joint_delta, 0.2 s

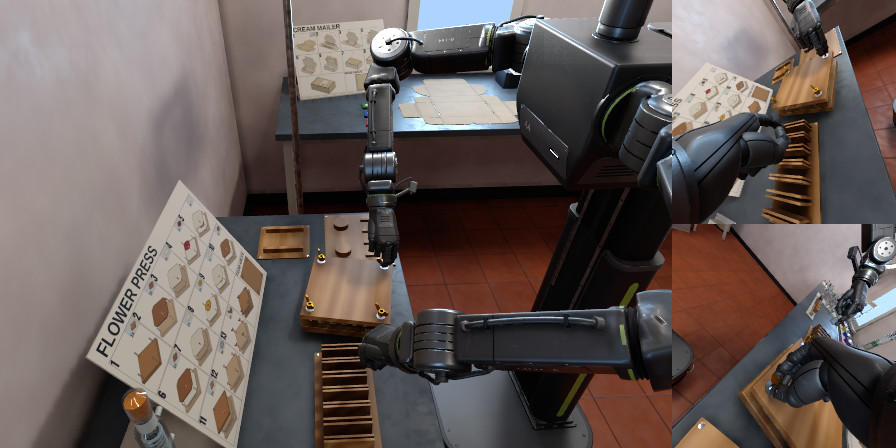R joints 84 28 -123 105 82 -19 -17, 402 5 77, 6 3 -100, -3 100 2, 5, tips 13 30 105, 20 46 105, 5 48 106, -8 37 47, -18 35 43. L joints 91 74 -121 103 115 -30 -51, 454 310 123, 0 0 -100, -54 84 0, 0, tips 28 -66 79, 24 -93 101, 4 -33 54, -8 -32 50, -18 -31 46. Torso joints 763. Base. Camera 564 719 736, -6 -79 -61, -100 7 0

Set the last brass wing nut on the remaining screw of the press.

R470512523506395486603495t500513496i500497499m499490495r500500500l500500500 L499499500499501500498500t500499500i500500500m500500500r500500500l500500501 B500500500
